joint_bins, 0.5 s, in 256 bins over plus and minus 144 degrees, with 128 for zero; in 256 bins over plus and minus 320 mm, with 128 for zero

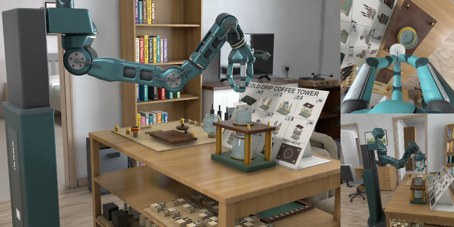R joints 38 73 72 23 -108 160, 560 -321 1091, 0 0 -100, -100 6 0, 6, tips 0 -10 152, 10 6 152, -10 6 152. Torso joints 563. Base. Camera -503 -1444 1273, 55 82 -18, 83 -56 -1

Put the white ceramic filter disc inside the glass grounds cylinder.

131 129 126 126 129 130 0 128 128 128 128 128 128 128 128 128 128 128 128 128
